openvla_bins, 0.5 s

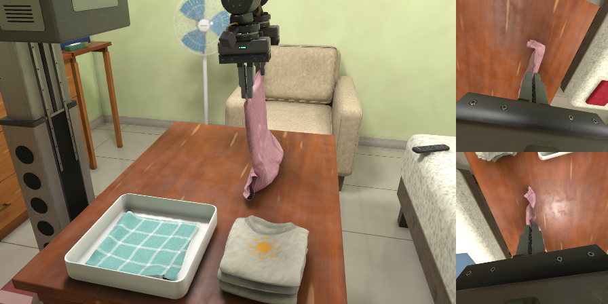R 45 -139 827, 8 90 42, -97 -2 23, 3. L 94 -235 1025, 9 90 42, 97 1 -23, 3. Camera 510, 0 -90 -44

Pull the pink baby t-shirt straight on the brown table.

97 150 142 125 132 119 3 97 150 143 126 133 120 1
